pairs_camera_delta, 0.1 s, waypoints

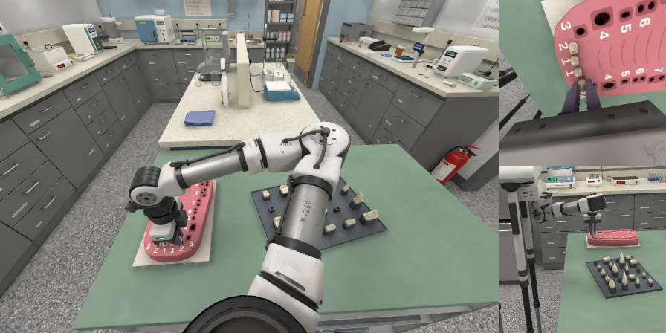R -207 206 547, 1 74 67, -6 -67 74, 13. Base. Head -3 42. Camera 608, 0 -74 -67

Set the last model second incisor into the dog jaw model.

position x=+0 y=+15 z=+13 rotation rx=+0.2 ry=-0.7 rz=-0.1 grip=-13 | base forward=+0 left=+0 turn_left=+0.0 | head pan=+0.7 tilt=+0.1
